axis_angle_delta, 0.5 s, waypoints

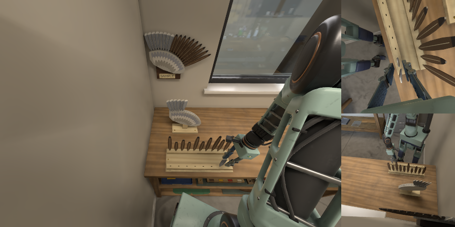R 359 -12 115, -7 15 -99, 92 39 0, 30. Base. Head 24 45. Camera -6 168 737, 65 29 -71, 41 -91 0

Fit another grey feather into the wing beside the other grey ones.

position: 0.0 0.0 0.0; gripper: 0.0
base: 0.0 0.0 0.0
